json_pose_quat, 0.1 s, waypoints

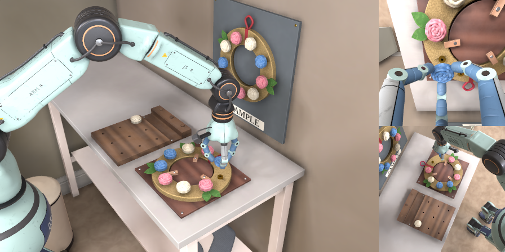R 576 -11 75, 0 0 -100, 18 98 0, 34, tips 0 -24 146, 24 13 146, -21 12 145. Base. Camera 253 -861 790, 22 81 -55, 96 -27 -2
{"arm": {"position": [0.576, -0.011, 0.075], "rotation": [0.001, 0.090, 0.996, 0.000], "gripper": 0.034, "thumb": [0.000, -0.024, 0.146], "index": [0.024, 0.013, 0.146], "middle": [-0.021, 0.012, 0.145]}, "base": [0.000, 0.000, 0.000]}

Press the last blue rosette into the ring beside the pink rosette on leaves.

{"arm": {"position": [0.576, -0.011, 0.066], "rotation": [0.002, 0.086, 0.996, -0.001], "gripper": 0.018, "thumb": [0.000, -0.019, 0.144], "index": [0.020, 0.009, 0.145], "middle": [-0.018, 0.009, 0.144]}}
